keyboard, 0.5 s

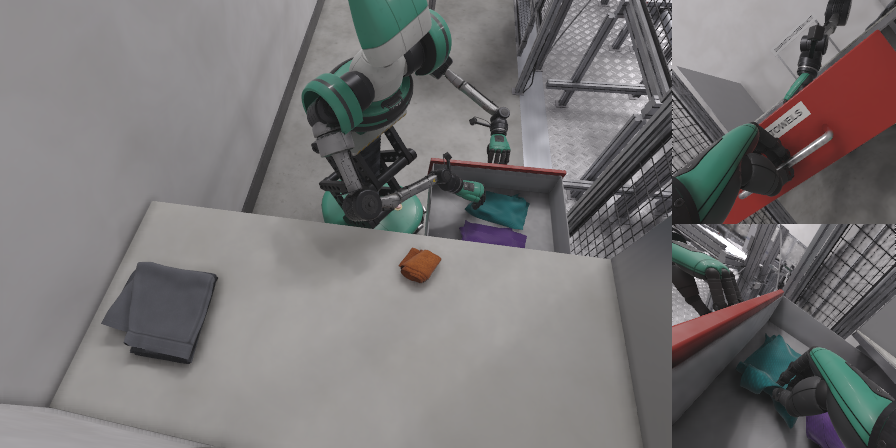R 428 1226 779, 27 96 4, 95 -26 -19, 0, tips 19 42 124, 20 56 126, 2 50 125, -13 47 122, -27 49 109. L 513 1228 917, -13 77 -63, 16 64 75, 0, tips 16 -39 124, 22 -52 125, 4 -51 125, -13 -54 122, -28 -54 110. Base. Camera 1950, -7 87 49, 100 8 0

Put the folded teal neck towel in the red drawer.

R> a9 f10 w2 j2
